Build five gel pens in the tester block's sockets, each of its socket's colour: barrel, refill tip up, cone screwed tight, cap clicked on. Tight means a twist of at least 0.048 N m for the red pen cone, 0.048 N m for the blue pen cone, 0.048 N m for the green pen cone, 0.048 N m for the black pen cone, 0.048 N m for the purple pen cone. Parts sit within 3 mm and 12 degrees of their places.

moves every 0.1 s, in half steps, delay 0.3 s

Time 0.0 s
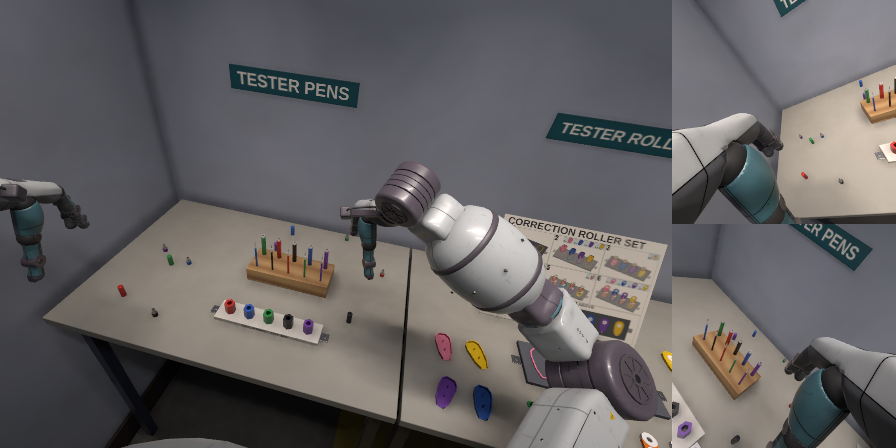C537 R528623390500600500487500599119t521486652i530630654m506630655e622624319 L381609365500600499512499401119t521514652i530370654m506370654e313615271

hold
R500496500 L500496500
R500488500e495498503 L500486498e501504513
R500476498e493492505 L500476498e507502518
R500466498e493480503 L500466500e507492516
R500458498e494470501 L500458500e509482516
R500448500502500500500e494462501 L500448498502500500500e511474517
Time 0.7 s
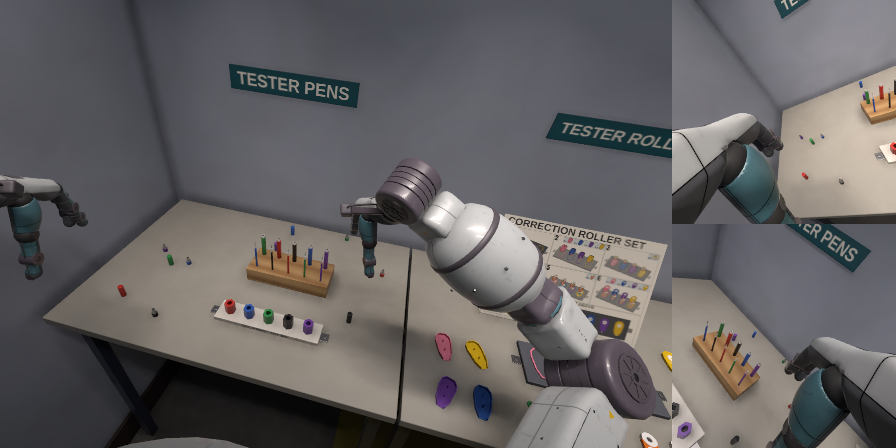C537 R528620390500600500487500599119t521486652i530630654m506630655e621623320 L381605365500600499512499401119t521514652i530370654m506370654e314615273

R500442500e491460506 L500442498e514474519
R500454500e491464504 L500454500e511474515
R500460500e494464501 L500460502e508470510
R500460500e496462499 L502458502e508468510
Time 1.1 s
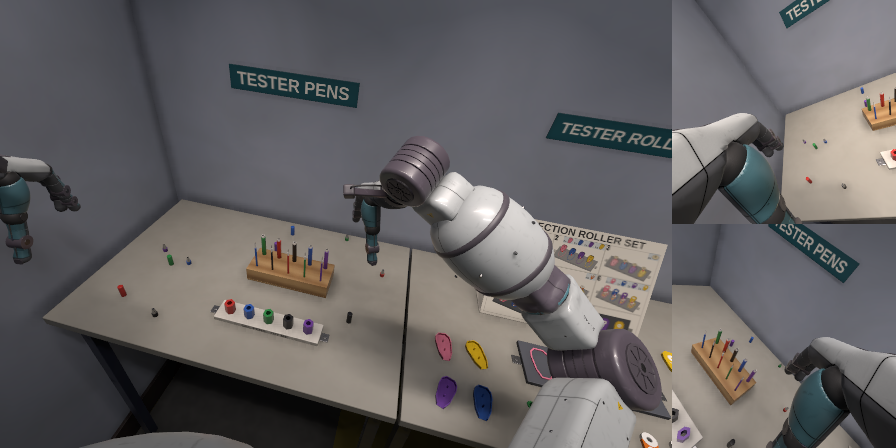C537 R528608390500600501487499599119t521486652i530630654m506630655e619615321 L381594365500600500512500401119t521514652i530370654m506370654e316610277

R500462500e496466499 L502462500e507472508
R500462500e496466499 L500462498e505472505
R498460500e496464499 L498460500e505470505
R498466498e498468498 L500466500e507472506
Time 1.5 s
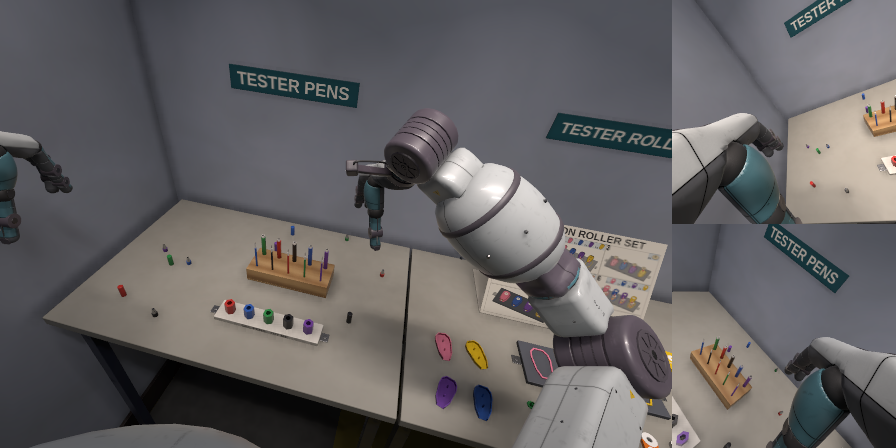C537 R528600390500600501487499599119t521486652i530630654m506630655e618608321 L381586365500600500512500401119t521514652i530370654m506370654e318604279

R500464500e499464496 L500464500e505470503
R502458500e499458496 L500458500e505466503
R500460500e496462497 L500460500e507470506
R500462500e497464495 L500462498e505470503
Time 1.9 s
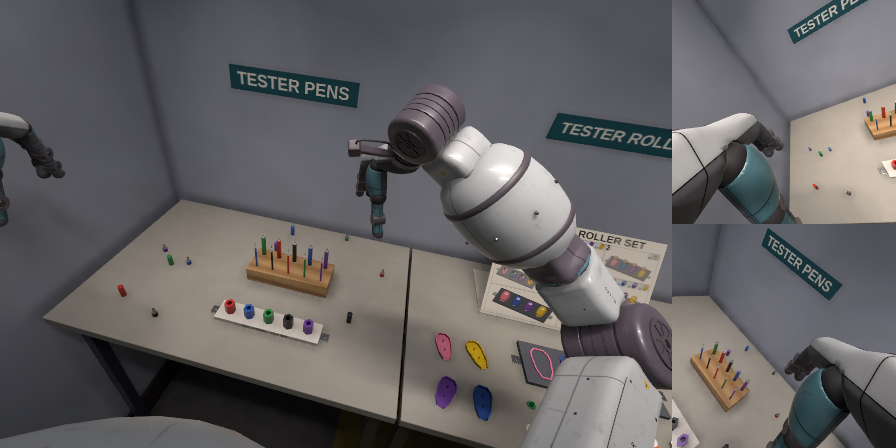C537 R528591390500600501487499599119t521486652i530630654m506630655e618600320 L381577365500600500512500401119t521514652i530370654m506370654e319597279

R500456500e497456493 L500456500e506462501
R500454500e499452494 L500454500e508460502
R500460500e499458494 L502458500e508466502
R500464500e497462493 L500464500e508470502
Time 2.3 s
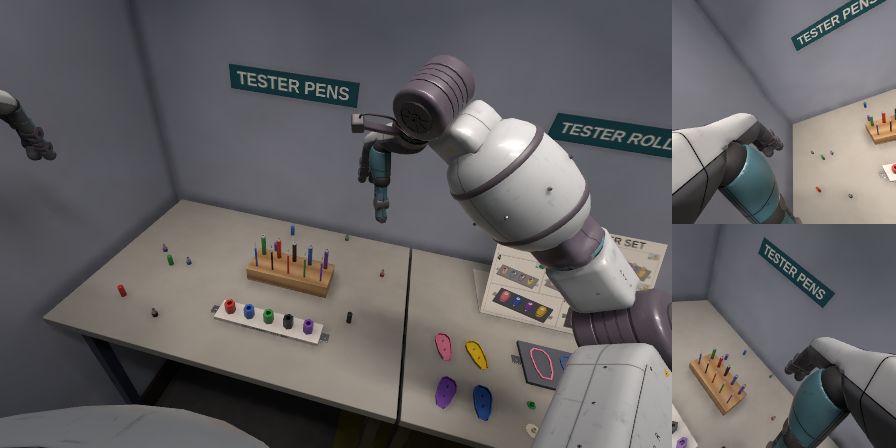C537 R528582390500600501487499599119t521486652i530630654m506630655e617591319 L381568365500600500512500401119t521514652i530370654m506370654e320590280

R500468502e498460491 L500466502e508472500
R500476502e501462486 L500476502e507474495
R500488502e502474488 L500488502500500502500e507486497
R500500502498500500500 L499500504e507500504
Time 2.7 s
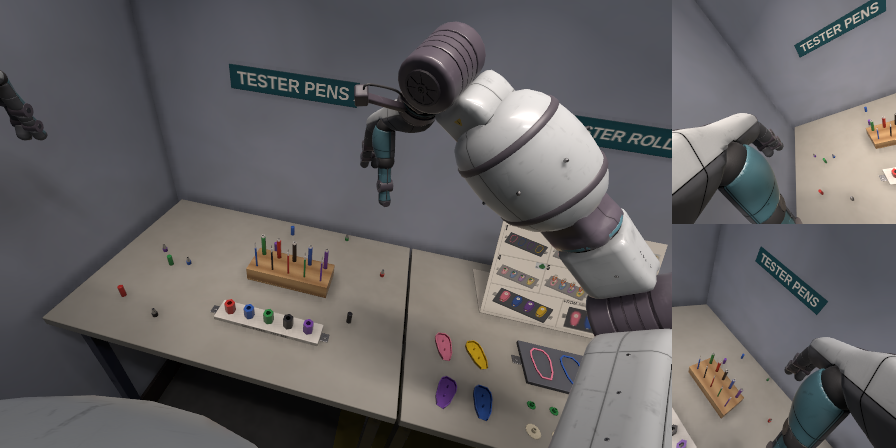C537 R528573390500600501487499599119t521486652i530630654m506630655e617581318 L381559365500600500512500401119t521514652i530370654m506370654e322583281

R500506502 Le505508507
hold
L500496500500500500500
hold
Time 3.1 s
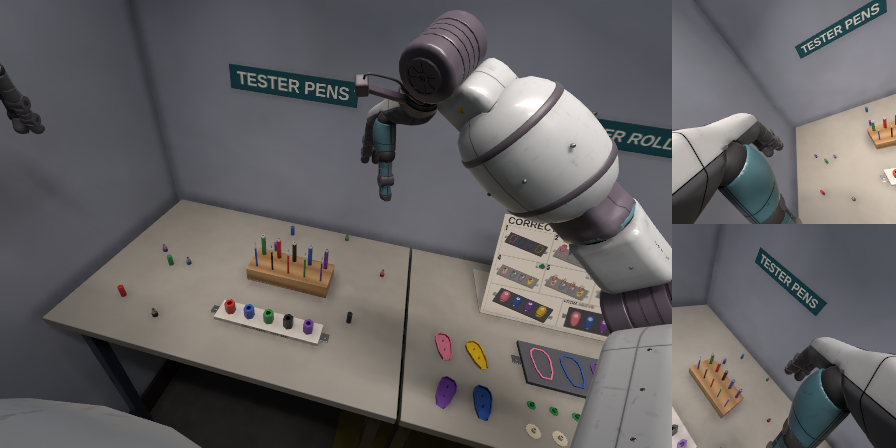C537 R528573390500600500487500599119t521486652i530630654m506630655e617578316 L381559365500600499512500401119t521514652i530370654m506370654e323582280

hold
R500498498 B500499492
B499497477
B499494460
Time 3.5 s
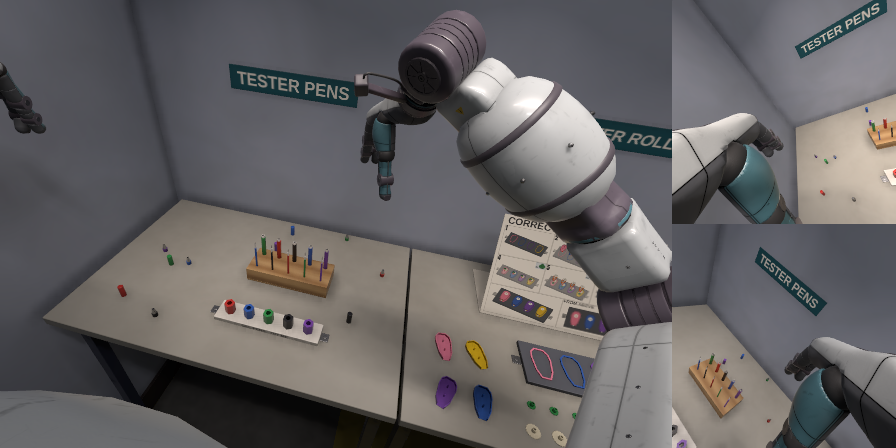C537 R528572390500600500487500599119t521486652i530630654m506630655e617578316 L381558365500600499512499401119t521514652i530370654m506370654e323582281

B498492446
B498491437
B498491434
B498491437
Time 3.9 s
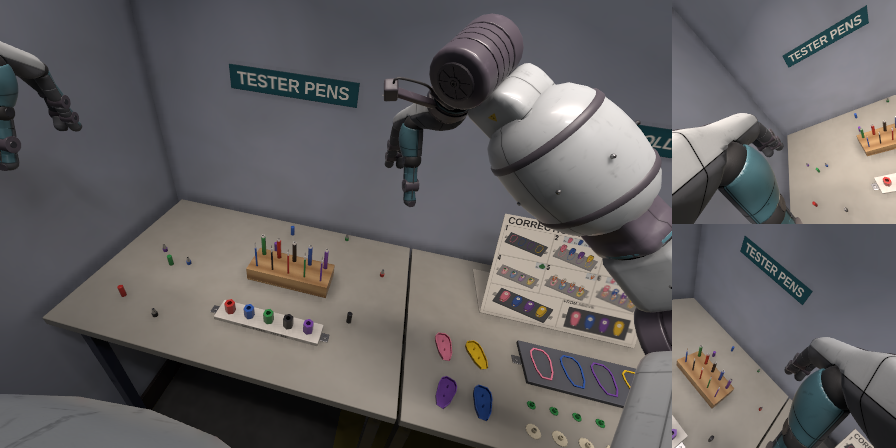C537 R549572384501600500498500600119t521486652i530630654m506630655e629578301 L399559375500600499501499400119t521514652i530370654m506370654e334582297

L494500499 B498492444
B498494456
B499496471
hold
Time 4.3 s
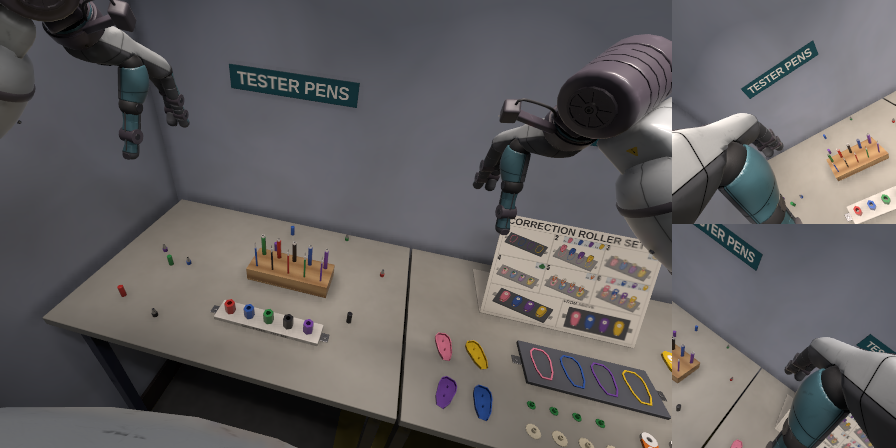C537 R585572367500600500517500599119t521486652i530630654m506630655e648578270 L437558387499600499482499402119t521514652i530370654m506370654e357582323

hold
hold
hold
hold
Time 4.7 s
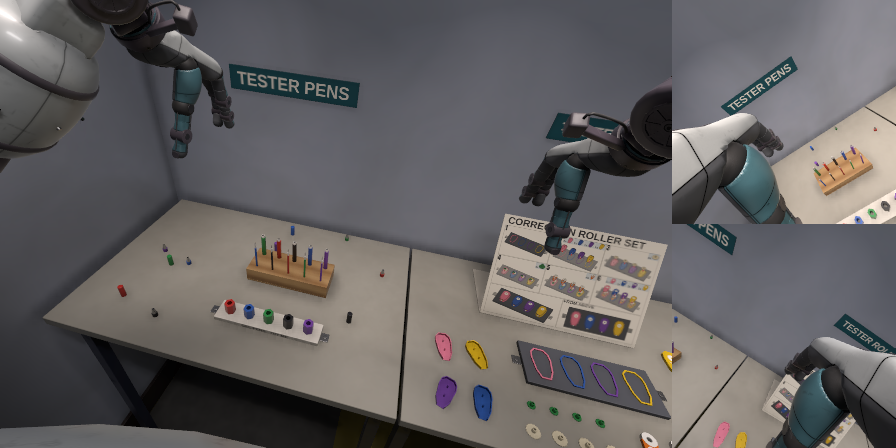C537 R594572361500600500522500597119t521486652i530630654m506630655e652578261 L448558389499600500477499403119t521514652i530370654m506370654e364582329

hold
hold
hold
hold
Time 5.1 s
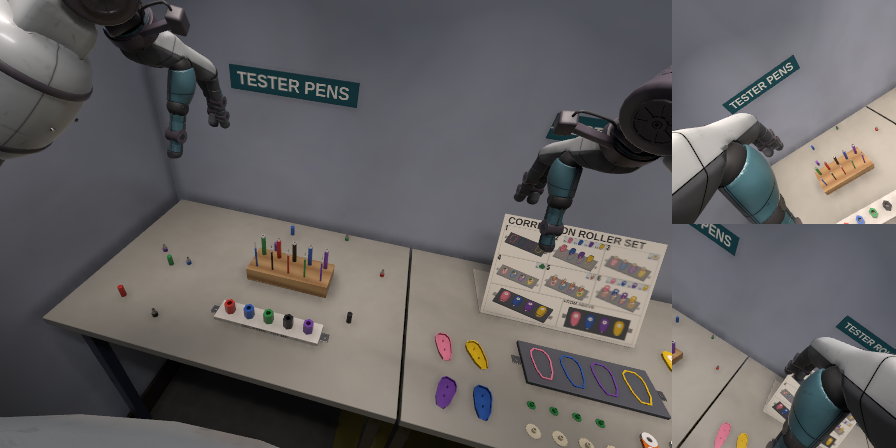C537 R594572361500600500522500598119t521486652i530630654m506630655e651578262 L447558389500600500477499403119t521514652i530370654m506370654e363582329

hold
Ri499500500m500492500
Ri496500500m500468494
Ri493500499m501439471
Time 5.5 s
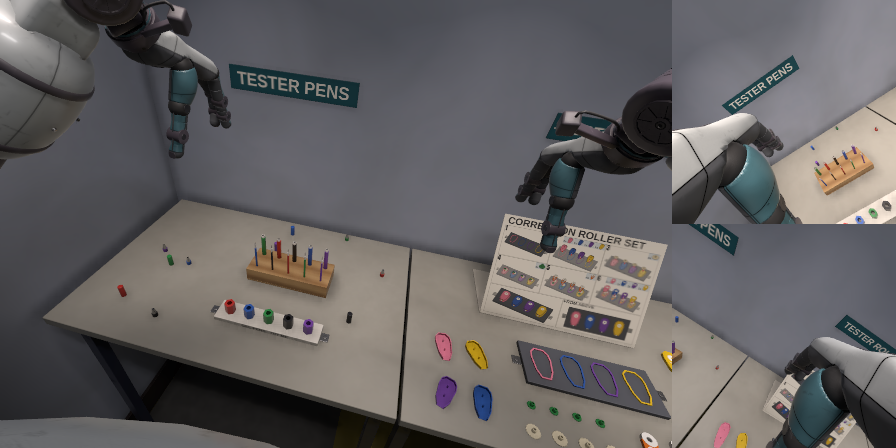C537 R594572361500600500522500598119t521486652i530630654m506630655e652578261 L447558389500600500477499403119t521514652i530370654m506370654e364582329

Ri493500499m502437446
Rm502462453
hold
Rm501497491
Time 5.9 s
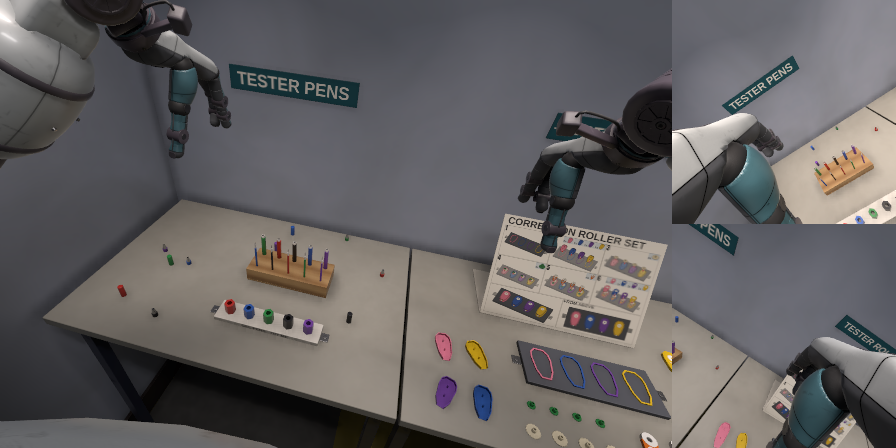C537 R594572361500600500522500597092t521486652i523629653m507567625e652578261 L447558389500600500477500403119t521514652i530370654m506370654e364582329

Rm501499493
hold
Rm500500497
hold
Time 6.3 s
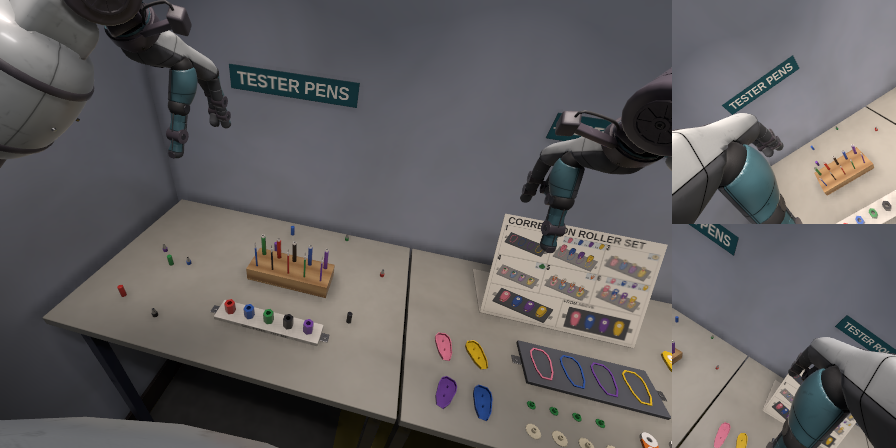C537 R594572361500600500522500598085t521486652i522629653m508554596e652578261 L447558389500600500477500403119t521514652i530370654m506370654e364582329

Rt500501500i500492502 L500504500t500499500i500501500m500501500
Rt500505501i500488502 L509524498497510504500t500496501i500504501m500505500e489500492
Rt500508501i500487501 L518550493493520505500t500493501i500507501m500508500e488510489
Rt500509501i500489500 L522564490491524504500t500490501i500509501m500510500e493524492
Rt500510500i500490500 L523572488491528506500t500489500i500510500m500511500e495532493
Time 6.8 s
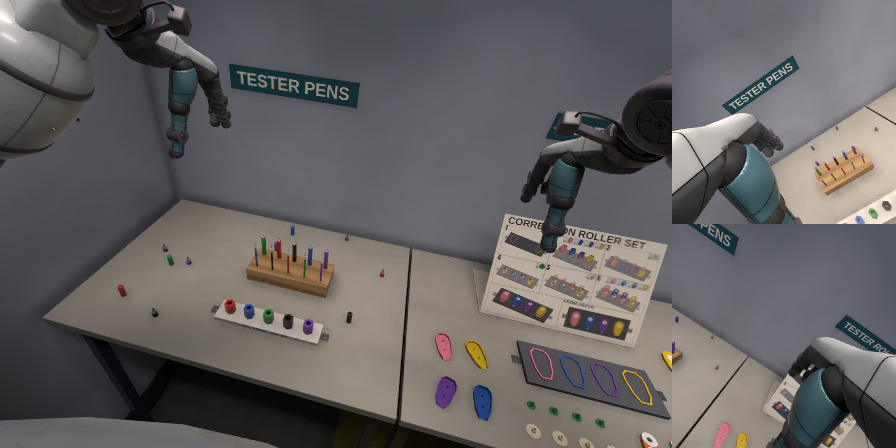C537 R594572361500600500522500598082t522487652i522625654m508555593e652578261 L447559389499600499476499403119t522513652i530372654m506370654e363582328

Rt500510500i500490500 L526578485489530506500t500489500i500510500m500511500e495534493
Rt500511500i500489500 L529584479487534503500t500490500i500510500m500511500
Rt500511500i500489500 L530594472487538503500t500490500i500510500m500511500
Rt500511500i500489500 L534600466487542501500t500489500i500511500m500511500
